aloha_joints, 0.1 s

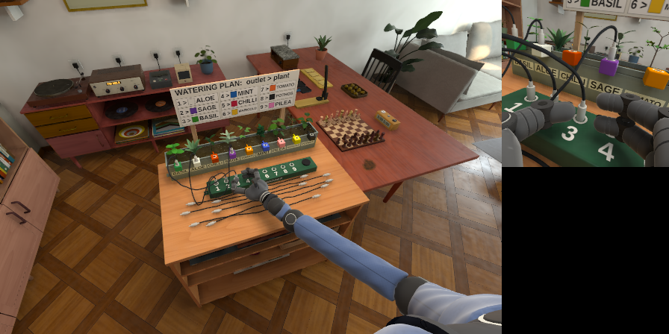R joints 15 29 -45 90 7 -4 116, 866 -64 79, 85 50 -15, 52 -85 10, 23, tips 0 -24 158, 15 22 160, -15 22 160. Torso joints 904. Base. Camera 135 -17 920, 68 -10 -73, -14 -99 0
[0.254, 0.510, -0.779, 1.569, 0.116, -0.068, 2.028, 0.15, 0.000, -0.024, 0.158, 0.015, 0.022, 0.160, -0.015, 0.022, 0.160, 0.904, 0.000, 0.000, 0.000]

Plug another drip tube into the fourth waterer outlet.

[0.254, 0.610, -0.791, 1.683, 0.054, -0.222, 1.997, 0.15, 0.000, -0.023, 0.158, 0.015, 0.022, 0.160, -0.015, 0.022, 0.160, 0.904, 0.000, 0.000, 0.000]
